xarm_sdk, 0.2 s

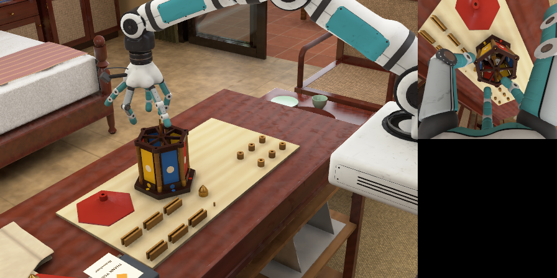R 696 209 267, 0 1 -100, 0 -100 -1, 68, tips 0 -48 146, 113 -36 129, 22 30 147, -23 32 147, -113 -36 129. Base. Camera -235 1073 875, 56 -67 -49, -78 -62 -4
arm.set_servo_cartesian([695.8, 208.6, 266.7, -179.3, -0.1, 0.1])
arm.set_gripper_position(363)
arm.move_thumb(0.0, -48.5, 146.5)
arm.move_index(112.7, -36.4, 128.8)
arm.move_middle(22.0, 30.4, 146.8)
arm.move_ring(-23.0, 31.8, 146.6)
arm.move_little(-113.0, -36.5, 128.8)
base.move(0.0, 0.0, 0.0)

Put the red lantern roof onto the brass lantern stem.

arm.set_servo_cartesian([695.5, 209.5, 266.6, -179.4, -0.1, 0.1])
arm.set_gripper_position(252)
arm.move_thumb(0.0, -36.5, 146.5)
arm.move_index(112.8, -36.4, 128.7)
arm.move_middle(16.0, 21.4, 146.8)
arm.move_ring(-16.0, 21.8, 146.6)
arm.move_little(-113.0, -36.6, 128.7)
base.move(0.5, 49.2, -0.1)
